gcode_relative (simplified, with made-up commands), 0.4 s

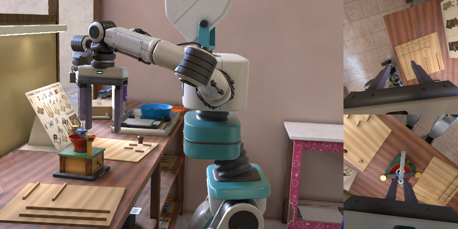R 505 -36 218, 0 0 -100, -30 95 0, 20. L 370 370 274, 0 0 -100, 97 -24 0, 75. Base. Camera 170 1712 573, 1 -98 -19, -100 -1 3

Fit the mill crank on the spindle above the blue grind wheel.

T1 G91 G1 X0.4 Y-0.4 Z-8.4 A-0.9 B2.1 C-2.0 S8.2
